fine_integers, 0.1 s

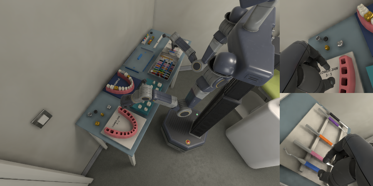R 426 -360 66, 0 0 -100, -3 -100 0, 7, tips 15 31 124, 15 63 125, 6 43 74, -10 41 66, -21 39 60. L 475 416 174, 0 0 -100, -97 -26 0, 8, tips 15 -31 124, 15 -63 125, 6 -44 75, -10 -40 66, -21 -39 60. Base. Camera 201 781 1025, 25 -48 -84, -89 -46 0
42618,-35981,6568,31375,-499,68,655,1484,3143,12412,1523,6251,12546,632,4344,7444,-1000,4052,6612,-2103,3867,5959,47486,41573,17371,24897,-19141,-35,784,1487,-3061,12414,1537,-6298,12533,636,-4391,7482,-1002,-3985,6604,-2148,-3905,5973,0,0,0

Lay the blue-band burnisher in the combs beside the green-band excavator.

42358,-35985,5337,31420,-501,-2,697,1505,3192,12417,1495,6240,12539,624,4342,7415,-1006,4055,6593,-2067,3870,5957,47484,41558,17379,24905,-19148,-46,821,1478,-3005,12483,1475,-6351,12553,632,-4380,7479,-1005,-3987,6608,-2124,-3905,5983,10,13,0
